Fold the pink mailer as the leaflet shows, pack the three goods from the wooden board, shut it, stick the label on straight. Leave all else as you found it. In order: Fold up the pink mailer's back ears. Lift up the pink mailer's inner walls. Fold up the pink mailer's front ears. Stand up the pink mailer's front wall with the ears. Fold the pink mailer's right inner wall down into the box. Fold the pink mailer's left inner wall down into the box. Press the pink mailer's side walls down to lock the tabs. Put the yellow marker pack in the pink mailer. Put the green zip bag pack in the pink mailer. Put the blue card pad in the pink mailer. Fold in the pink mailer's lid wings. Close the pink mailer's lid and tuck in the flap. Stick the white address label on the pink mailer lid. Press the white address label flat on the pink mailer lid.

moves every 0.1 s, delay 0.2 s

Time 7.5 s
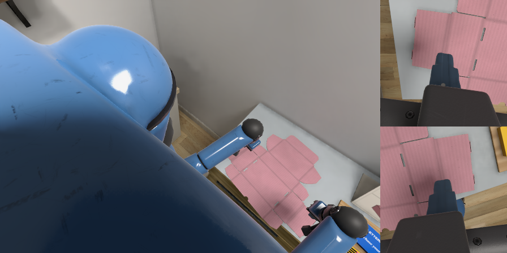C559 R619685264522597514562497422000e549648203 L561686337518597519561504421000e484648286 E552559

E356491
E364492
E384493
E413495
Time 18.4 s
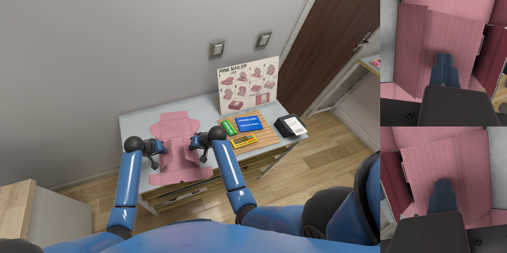C556 R499694349454587519589544513000e547649261 L468694345539586532588455513000e444649246 E492556

R538488505500500502500 L462488494500500498500
R547491506 L453491493
R549497507500500499500 L451497493500500502500
R547503504501500495500 L454503491499500506500
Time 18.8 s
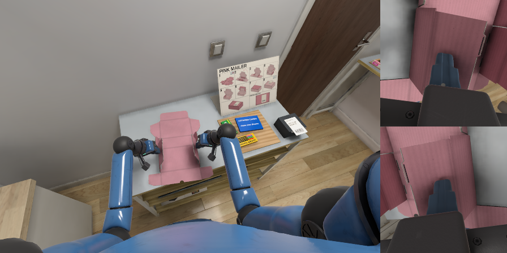C556 R513691352452586519588546513000e549649261 L453691343541586532588453513000e442650245 E492556

R543508498501500491500 L460508487499500508500
R535511485501500489500 L471511475499500511500
R527513472502500487500 L483513464498500513500
R519515460503500485500 L493515457498500514500
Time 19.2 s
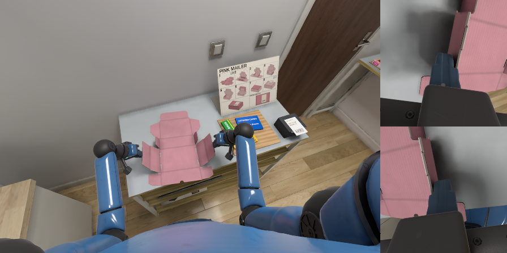C556 R532694349462590520592536514000e551650258 L436694335531590531592464514000e442650241 E492556

R511518456502500485500 L501518456498500515500
R502525464502500484500 L509525464497500517500
R494531475503500483500 L514531477497500517500
R490532486502500486500 L513532489498500514500
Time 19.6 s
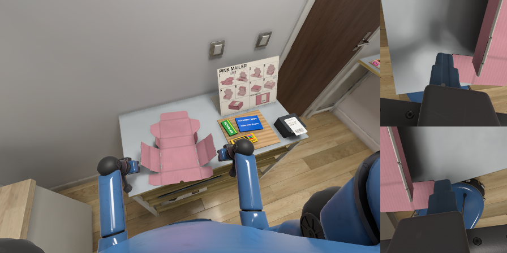C556 R537701335480595523598517514000e551650244 L435701320512595528598483514000e446650228 E492556

R491528494501500490500 L510529496498500510500
R494521498500500494500 L506522500499500505500
R498515498 L503514500
R500509499 L501508499500500500500
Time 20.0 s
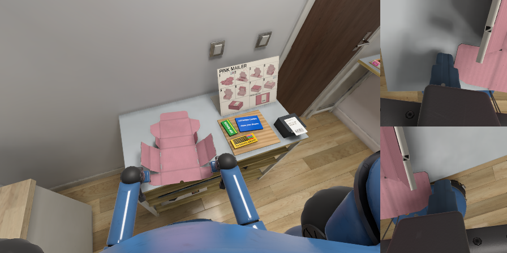C556 R534715328500597526599496515000e554649236 L441715315493597525599503515000e444649220 E492556

R500505499 L500505499
hold
L500501500
hold
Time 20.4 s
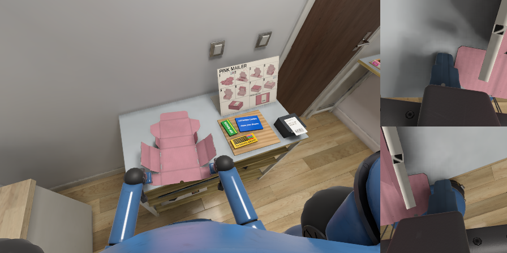C556 R533717329500597526599496515000e554649237 L441717315493596525599503515000e444649221 E492556

R500500500
hold
R498500500 L501501500
R497500500 L502501501
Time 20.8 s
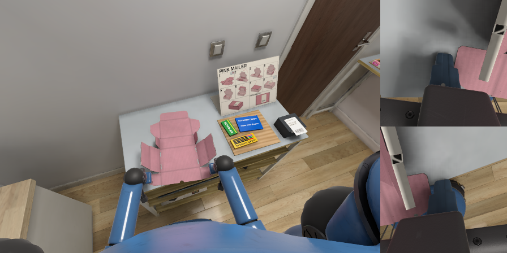C556 R533717329500597526599496515000e554649237 L441717315493597525599503515000e444649221 E492556

R495500500 L504501502
R494500501 L505501503
R495499501 L505501503
R497499501500500501500 L504500503
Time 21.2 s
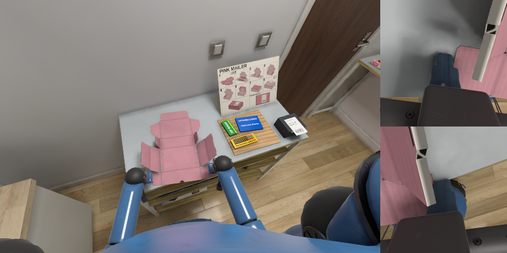C556 R532717329500597526599496515000e555649238 L442717315493597525599504514000e444649222 E492556

R499498501500500503500 L503498503501500497500
R499496501500500505500 L503496502501500494500
R497494500499500508500 L502494500501500491500
R497492499498500512500 L503492500502500488500
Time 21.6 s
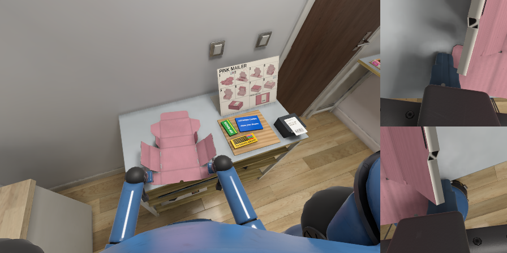C556 R531717329497597526599499515000e554649237 L442717316495597525599502515000e443649222 E492556

R496491498498500515500 L504491500503500485500
R495491498498500517500 L505491500503500483500
R493491499497500517500 L507490501502500483500
R491491499497500515500 L509490502502500484500
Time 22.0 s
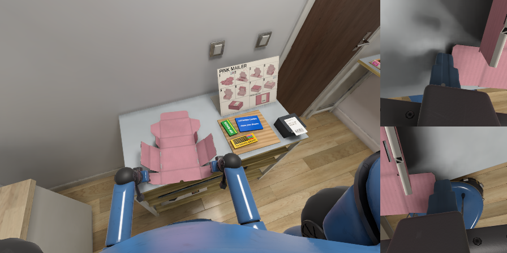C556 R530713329477594523597520514000e552649236 L443713316516595529597480514000e446649221 E492556

R488491498498500514500 L512490503502500486500
R485492498498500514500 L515492503502500487500
R483494498498500512500 L517494503502500488500
R483494498499500509500 L517493503502500491500
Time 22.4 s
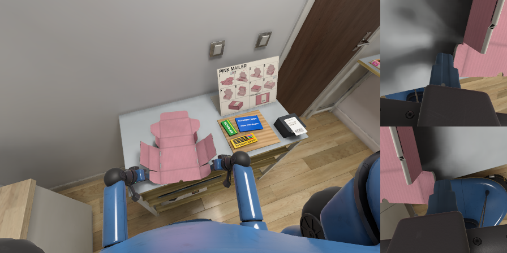C556 R526709328457588520590541513000e551649237 L448709317535588531590459513000e447649222 E492556

R482495497499500506500 L519494502501500494500
R480497496 L520497502
R479500496500500500500 L520500502500500500500
R480503497501500497500 L520502503500500503500
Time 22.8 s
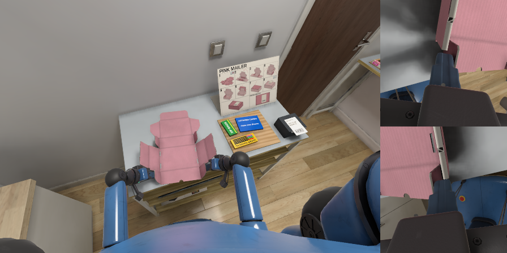C556 R517707327449584519586549512000e551649236 L456707318543584532586451513000e447649221 E492556

R481506498501500494500 L519506503499500506500
R483508498501500491500 L517509503499500509500
R486511498501500489500 L515511502498500511500
R488512498502500488500 L512511502498500512500
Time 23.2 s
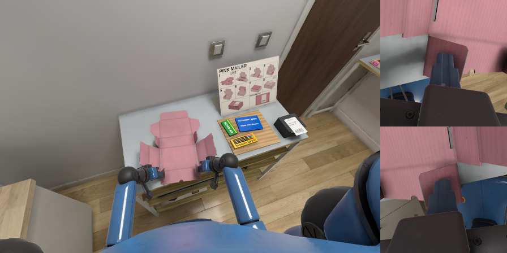C556 R509709326457588520590541513000e554649237 L464709319535588532590459513000e444649221 E492556

R491510499502500489500 L509509502499500511500
R495505500502500491500 L506506501499500509500
R499498500500500497500 L501499500499500502500
R504491500499500505500 L496491499500500495500
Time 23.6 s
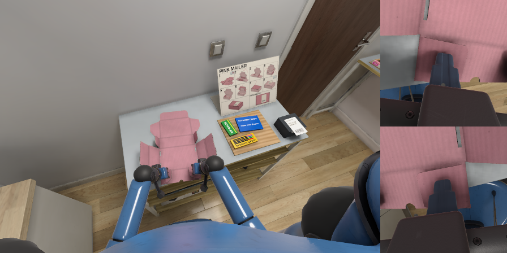C556 R505713325473594523596525514000e555650240 L468713320520593530596475514000e442650224 E492556

R509483501499500509500 L491483498502500491500
R512478501499500510500 L488477497502500490500
R514476504499500506500 L485475496
R514477509499499501500 L485475495
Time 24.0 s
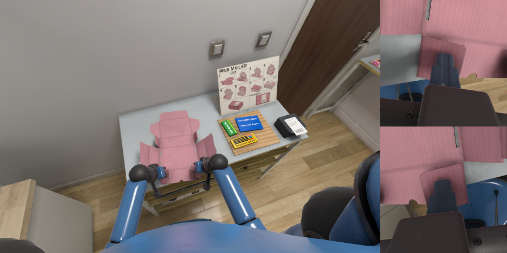C556 R508706326463590521593535513000e555649237 L465706319530590531593465514000e443649221 E492556

R510481519499499497500 L488477492500500501500
R504485529498499494500 L491480489501500502500
R498488537497499493500 L495486487505499503500
R493491544496499493500 L498491486509497503500
